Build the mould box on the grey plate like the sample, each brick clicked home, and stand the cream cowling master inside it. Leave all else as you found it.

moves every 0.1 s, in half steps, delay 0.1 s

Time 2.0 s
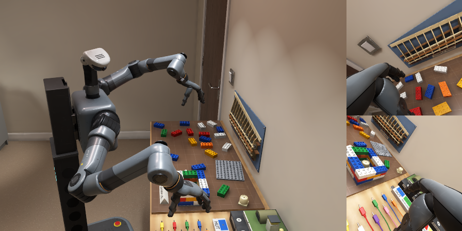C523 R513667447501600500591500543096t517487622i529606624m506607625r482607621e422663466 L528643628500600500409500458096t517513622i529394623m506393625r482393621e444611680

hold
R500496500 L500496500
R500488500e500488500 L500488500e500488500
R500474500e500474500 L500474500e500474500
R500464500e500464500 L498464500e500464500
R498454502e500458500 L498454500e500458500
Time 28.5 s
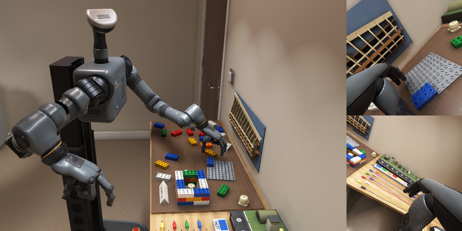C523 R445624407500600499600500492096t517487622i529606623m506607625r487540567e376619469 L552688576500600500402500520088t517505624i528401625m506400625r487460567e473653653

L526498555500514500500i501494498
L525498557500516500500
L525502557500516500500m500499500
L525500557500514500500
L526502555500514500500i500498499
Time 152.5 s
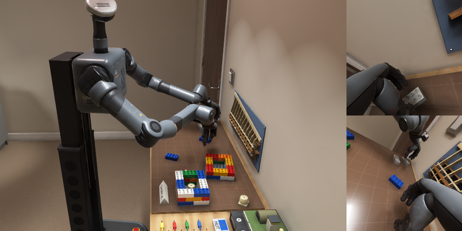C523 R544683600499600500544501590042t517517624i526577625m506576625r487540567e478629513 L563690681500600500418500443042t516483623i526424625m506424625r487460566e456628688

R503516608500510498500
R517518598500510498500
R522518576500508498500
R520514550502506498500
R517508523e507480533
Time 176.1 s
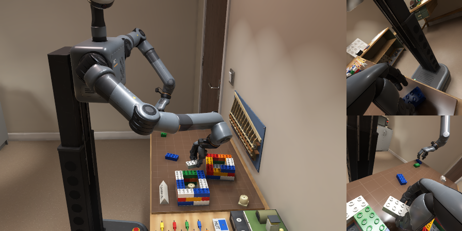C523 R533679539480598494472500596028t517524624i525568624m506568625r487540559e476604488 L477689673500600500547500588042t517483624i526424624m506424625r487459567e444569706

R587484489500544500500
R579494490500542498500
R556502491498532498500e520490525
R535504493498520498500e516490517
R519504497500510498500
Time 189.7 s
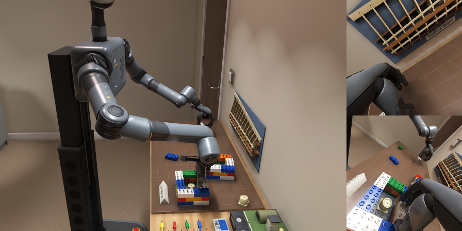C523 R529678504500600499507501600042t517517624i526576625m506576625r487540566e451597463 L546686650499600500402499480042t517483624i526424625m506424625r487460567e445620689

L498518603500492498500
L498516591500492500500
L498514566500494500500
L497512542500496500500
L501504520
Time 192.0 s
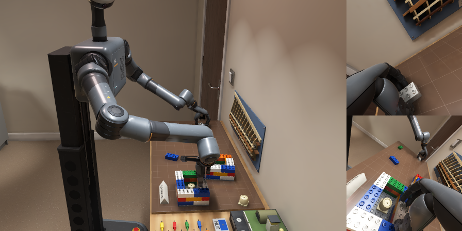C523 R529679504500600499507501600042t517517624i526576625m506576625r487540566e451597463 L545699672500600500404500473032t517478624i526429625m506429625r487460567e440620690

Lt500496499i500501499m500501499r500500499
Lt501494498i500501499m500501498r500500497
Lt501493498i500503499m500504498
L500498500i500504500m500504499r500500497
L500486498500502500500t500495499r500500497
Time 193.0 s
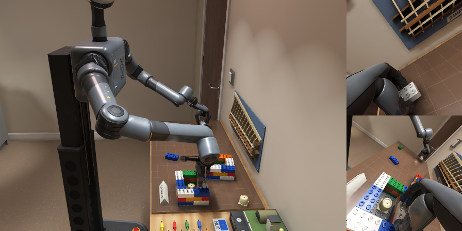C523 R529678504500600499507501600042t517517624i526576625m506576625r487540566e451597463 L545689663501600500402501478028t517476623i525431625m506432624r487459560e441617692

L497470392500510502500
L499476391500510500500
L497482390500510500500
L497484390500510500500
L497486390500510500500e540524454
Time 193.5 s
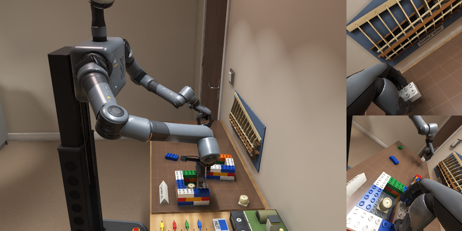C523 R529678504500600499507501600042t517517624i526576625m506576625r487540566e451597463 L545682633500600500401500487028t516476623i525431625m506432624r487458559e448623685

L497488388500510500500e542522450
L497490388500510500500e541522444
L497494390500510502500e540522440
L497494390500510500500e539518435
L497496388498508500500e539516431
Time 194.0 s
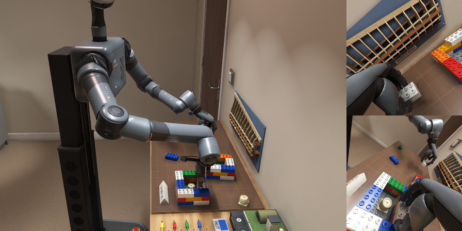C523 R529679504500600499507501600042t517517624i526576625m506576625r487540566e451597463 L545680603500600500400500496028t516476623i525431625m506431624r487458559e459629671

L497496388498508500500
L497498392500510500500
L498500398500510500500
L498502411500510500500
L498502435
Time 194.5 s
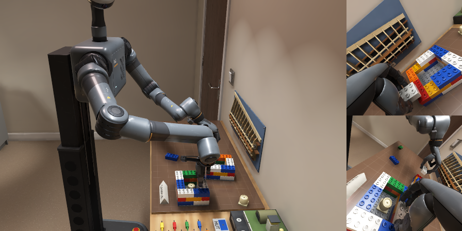C523 R529679503500600499507501600042t517517624i526576625m506576625r487540566e451597463 L545679573500600500400500505028t516476623i525431625m506432624r487458559e469633651

L499502457500504500500
L499502480e510494489
hold
L500500502498500500500
hold
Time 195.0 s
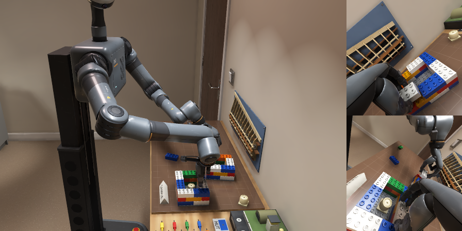C523 R529679503500600499507501600042t517517624i526576625m506576625r487540566e451597463 L545680565500600500400500508028t516476623i525431625m506432624r487458559e472632643

L500500502t502494499i500503499m500503499r500499499
L501508504496500497500
L501518508494500497500
L499526506
L500526502
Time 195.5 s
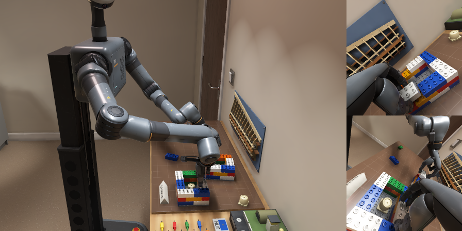C523 R529679503500600499507501600042t517517624i526576625m506576625r487540566e451597463 L545682566501600498400501508028t518476623i525431625m506432624r487458558e471632645

L498520498
L496514497
L497508495
L498504498
L500502498t499494499
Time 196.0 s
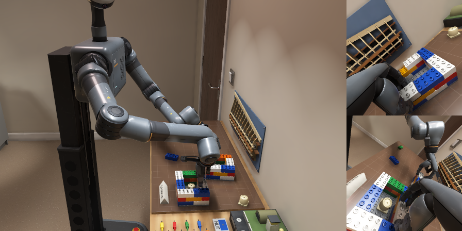C523 R529679503500600499507501600042t517517624i526576625m506576625r487540566e451597463 L545687566501600497400501508028t518476623i525431625m506432624r487458558e469633644

L504502499
hold
L504502501t500495500i500502500m500502500
R500500500 Lt501498500i500501500m500501500
L500502502t501500500i500499500m500499500
Lt500500499i500498500m500498500
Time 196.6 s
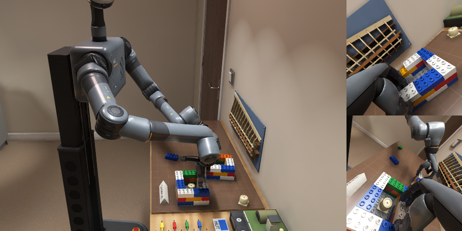C523 R529678503500600499507501600042t517517624i526576625m506576625r487540566e451597463 L545687565501600497400501508029t516477624i525432625m506432625r487458558e470633644

L500498502t500501500i500497500m500497500
L500484500t500502500i500497500m500497500
L500472500t500505500i501494500m500494500r500501501
L498468500r500501505
L502472500t500503500r500502506
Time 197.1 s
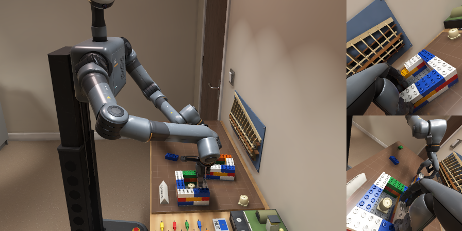C523 R529679503500600499507501600042t517517624i526576625m506576625r487540566e451597463 L545683566501600497400501508038t517481623i526426625m506426625r487458558e470633644

L516482501r500501506
L528492500r500501504
L535500499
L533504499
L520512501r500500501
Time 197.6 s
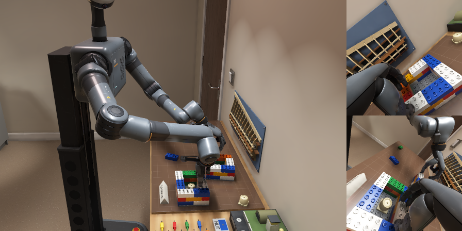C523 R529679503500600499507501600042t517517624i526576625m506576625r487540566e451597463 L551680566501600498400501508042t517483623i526424625m506424625r487460566e474631642

L508518501
L500526500e500500498
L498530500e498500498
L497538504500498500500e494504497
L497544504t501501501
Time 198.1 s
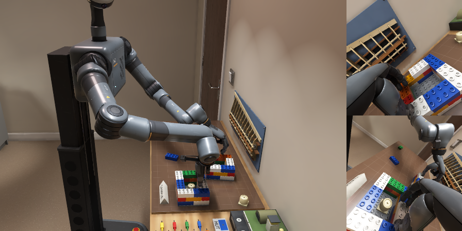C523 R529678504500600499507501600042t517517624i526576625m506576625r487540566e451597463 L553683566501600497400502508041t516482623i526424625m506424625r487460567e474630641

L499542504
Lt503500502
hold
L499542506t504501502
L499536506
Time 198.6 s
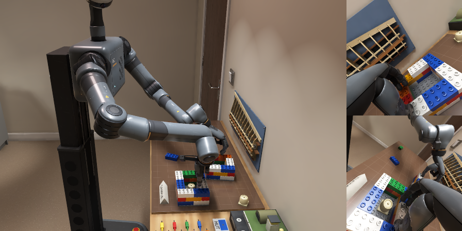C523 R528678504501600499507501600042t517517624i526576625m506576625r487540566e451597463 L553684565500600496400500508041t515482623i526424625m506424625r487460567e474630641

L496506510t505501501
L489474517t504502501
L472466538t502504501
L449476565t499502500
L430492586t498500499e447508589
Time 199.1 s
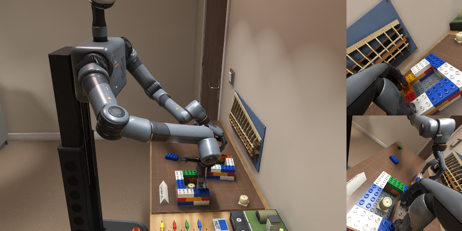C523 R530679503500600499507501600042t517517624i526576625m506576625r487540566e451597463 L549679571501600497400501507042t519483624i526424625m506424625r487460567e469633650

L424500595502500500500
R502500502 L426508596
L428510594t499500500
L429510592
R498500500 L424512593e423466587
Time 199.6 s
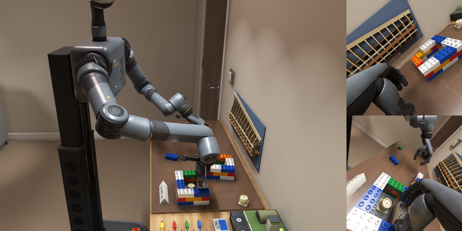C523 R530678504500600499507501600042t517517624i526576625m506576625r487540566e451597463 L528680596501600498400501507042t517483624i526424625m506424625r487460567e448631675

R496500499 L424512593502500500500
L426514594
R500500500 L427516592502500502500
L427518592
L429518592
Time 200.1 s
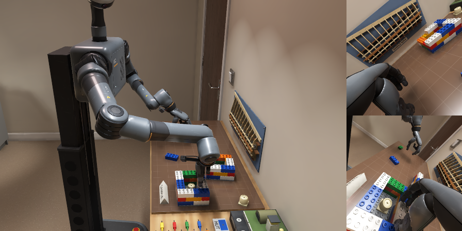C523 R529678504500600499507501600042t517517624i526576625m506576625r487540566e451597463 L507683621501600499400501507042t517483624i526424625m506424625r487460567e426615695

L429520592e434412546
L434522585502500500500e444420534
L442522574e452434521
L457520554
L472514534
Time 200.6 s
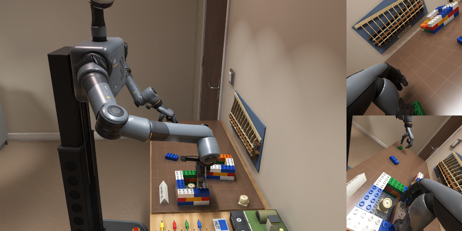C523 R529678504500600499507501600042t517517624i526576625m506576625r487540566e451597463 L491688642501600499400501507042t517483624i526424625m506424625r487460567e412598702

L487508518
hold
hold
hold
L500510498
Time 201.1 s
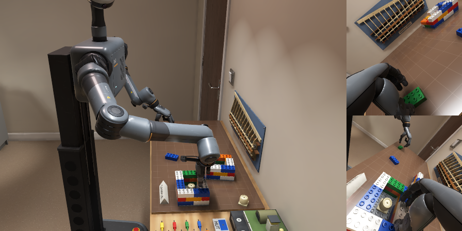C523 R529679504500600499507501600042t517517624i526576625m506576625r487540566e451597463 L487689646500600500400500507042t517483624i526424625m506424625r487460567e409595703

L500518498502500502500
L500526498
L502532498
L500530500
L500520500t500497500i500503500m500503500
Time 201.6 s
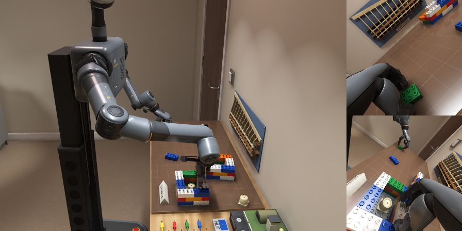C523 R529679504500600499507501600042t517517624i526576625m506576625r487540566e451597463 L487696646499600500400499507042t517483624i526424625m506424625r487460567e409601701

L500512500t500491500i499508500m500508500
L500508500t500488500i499512500m500512500
Lt500499500i500501500m500501500
Lt500496499i500501499m500501499r500500499
Lt501494498r500500497
Lt501493499i500503500m500504499
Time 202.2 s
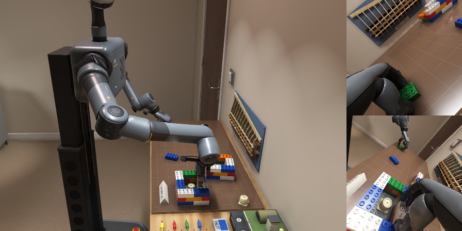C523 R529679503500600499507501600042t517517624i526576625m506576625r487540566e451597463 L487698646499600500400499507029t517476624i526430624m506430624r487460566e408602700

R500500502 L500498500i500504500r500500497
R496500515 L502484498t500495499r500500497
R489500533 L505468493r500500497
R479500557 L524456473i500503499r500500497
R471498580e496496497 L545450448500502500500e552510506
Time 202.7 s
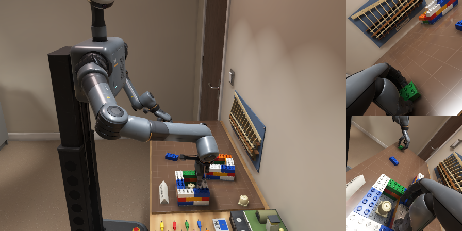C523 R528679507500600499507501600042t517517624i526576625m506576625r487540566e451597463 L487695645499600500400499507028t517476623i526431625m506431624r487460562e409600701

R468500598 L562454427500512500500
R467500606 L574462417500522500500r500499498
R464502612 L579470411500536500500
R462504611502502500500 L579474409500550500500
R462506609500506500500 L579480409500560500500
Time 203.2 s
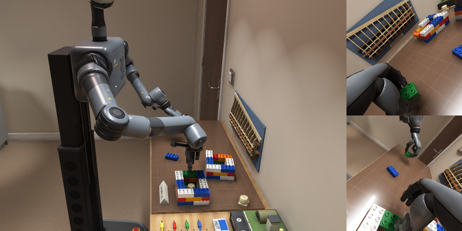C523 R518679536500600499507501600042t517517624i526576625m506576625r487540566e452601465 L507684624499600501404499528028t517476623i526431624m506431624r487459558e435609699

R462508609500510500500 L579482409498562500500
R464514610500518498500 L581486408498564500500
R465522608500524498500 L581488408498564498500
R466528598502526500500 L582490406498564498500
R470530584502526500500 L581492408498562500500
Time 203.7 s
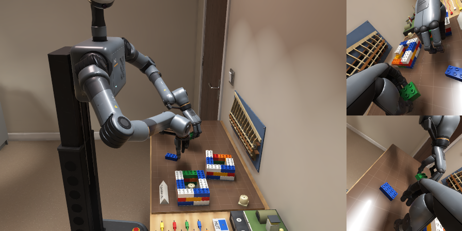C523 R507683566500600499522501598042t517517624i526576625m506576625r487540566e452615474 L529680599500600501436499577028t517476623i526431624m506431624r487459558e470605687

R478530561500520498500 L583494408500562500500
R486524536500514498500 L583496410500562500500
R494514513 L579498413500560498500
R498504502 L567498422498556498500
L546500440498544500500
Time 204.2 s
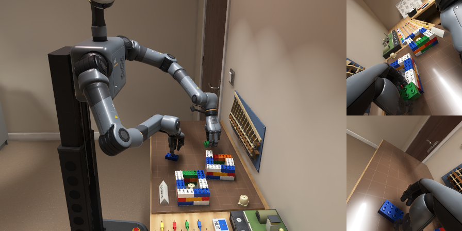C523 R503688578500600500535500594042t517517624i526576625m506576625r487540566e449624481 L551680575500600501489499599028t517476623i526431624m506431624r487459558e496599656

L528502464498528500500
R500500502 L514502488500514498500
R499500504 L506500501500504498500
hold
hold
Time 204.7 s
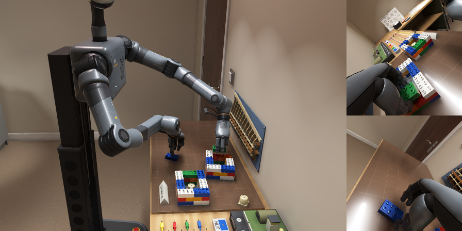C523 R503688578500600500535500594042t517517624i526576625m506576625r487540566e449624481 L557680569500600500508500600028t517476623i526431624m506431624r487459558e498600644

R500508498 L502508498
R499518496 L505518497500500502500
R498528498 L502524498
R500530500 L502524500
R500526502 L500520502
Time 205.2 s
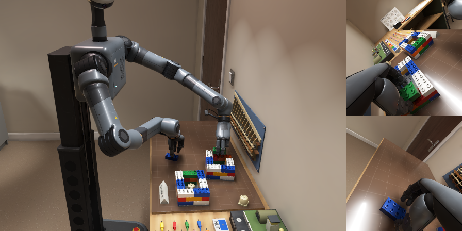C523 R503693577500600500535500594042t517517624i526576625m506576625r487540566e448625482 L557684568499600500508500600028t517476623i526431624m506431624r487459558e497602641

R498518502t500503500i500497500m500497500 L497514504
R498510500t500509500i499492500m500491500 L495508503
R500504500t500512500i499488500m500488500 L494504501
R500504500t500503500i500499500m500498500 L496502499
Rt501506498i500499499m500498498r500500498 L499502496
